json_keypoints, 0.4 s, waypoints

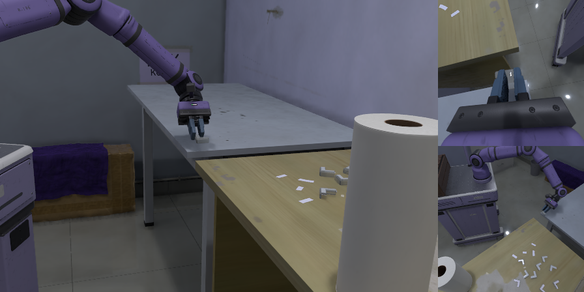R 696 -604 908, -71 -28 -64, -36 93 -1, 14. Camera -603 -818 1243, 96 11 -27, 12 -99 3
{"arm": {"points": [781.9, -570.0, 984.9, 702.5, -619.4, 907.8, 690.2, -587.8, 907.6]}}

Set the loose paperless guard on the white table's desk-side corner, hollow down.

{"arm": {"points": [814.4, -541.8, 960.8, 728.5, -593.1, 893.8, 720.1, -574.9, 893.7]}}
